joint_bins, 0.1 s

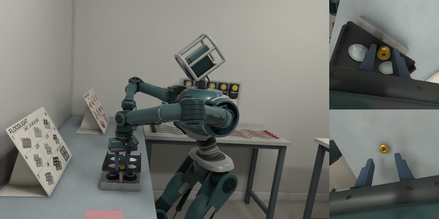R joints 107 56 -117 129 -90 74 -2, 348 -210 86, 0 1 -100, 95 -30 0, 42. L joints 107 36 -116 100 -78 73 151, 467 156 107, 0 -1 -100, 100 4 0, 32. Torso joints 353. Base. Camera 752 1159 574, -41 -89 -20, -91 40 9

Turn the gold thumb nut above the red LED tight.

128 128 128 128 128 128 128 98 128 128 128 128 128 128 129 50 128 128 128 128
